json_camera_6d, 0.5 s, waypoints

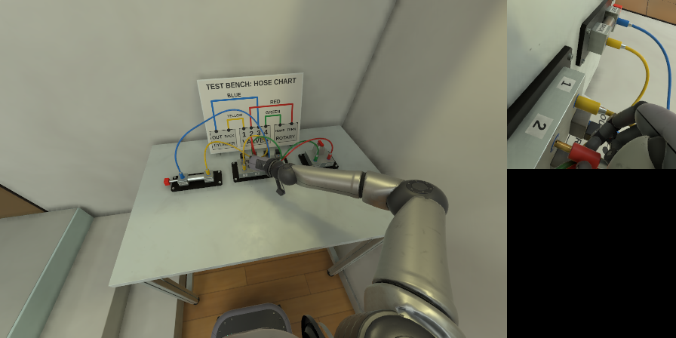R 10 -32 720, -1 -26 96, -99 -14 -5, 4, tips 13 27 91, 15 48 93, 5 37 55, -8 35 49. Base. Camera 579, 0 -67 -74
{"arm": {"position": [0.010, -0.032, 0.720], "rotation": [-0.144, 0.955, 0.260, -0.989, -0.136, -0.051], "gripper": 0.004, "thumb": [0.013, 0.027, 0.091], "index": [0.015, 0.048, 0.093], "middle": [0.005, 0.037, 0.055], "ring": [-0.008, 0.035, 0.049]}, "base": [0.000, 0.000, 0.000]}

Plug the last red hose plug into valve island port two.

{"arm": {"position": [0.011, -0.025, 0.725], "rotation": [-0.144, 0.955, 0.259, -0.989, -0.136, -0.051], "gripper": 0.000, "thumb": [0.015, 0.032, 0.089], "index": [0.016, 0.042, 0.089], "middle": [0.005, 0.037, 0.055], "ring": [-0.008, 0.035, 0.049]}, "base": [0.000, 0.000, 0.000]}
